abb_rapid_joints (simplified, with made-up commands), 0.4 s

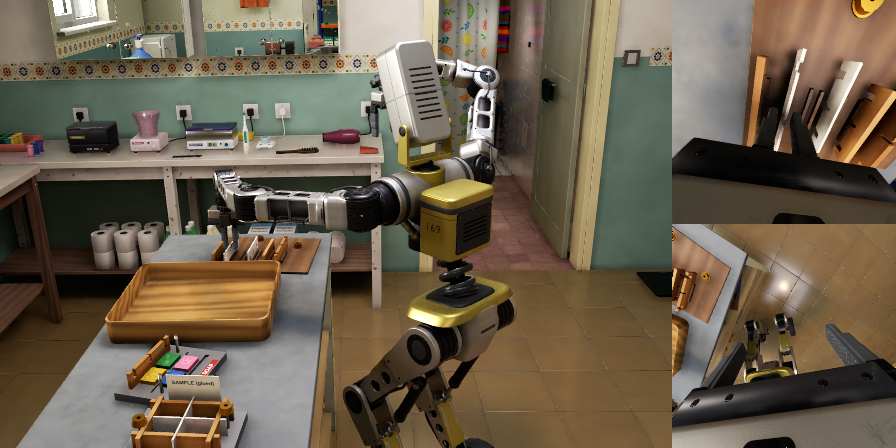R joints 156 38 -121 96 -41 101 -131, 356 -190 364, 0 0 -100, 0 -100 0, 110. L joints 87 32 -90 55 -91 88 -25, 585 269 48, 0 0 -100, -75 -66 0, 19. Torso joints 308. Base. Camera -1089 1286 831, 71 -61 -35, -66 -75 -3
T_ROB_R: MoveAbsJ [155.6,37.8,-120.9,95.6,-40.8,101.2,-131.4], v10, fine, tool0;
T_ROB_R: g_MoveTo 110.0;
T_ROB_L: MoveAbsJ [87.1,32.0,-89.6,55.0,-91.3,87.9,-25.4], v10, fine, tool0;
T_ROB_L: g_MoveTo 19.2;
Set_torso [307.9];
Set_base [0.0,0.0,0.0];

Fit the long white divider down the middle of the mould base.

T_ROB_L: g_MoveTo 0.2;
Set_base [0.0,-0.1,0.0];
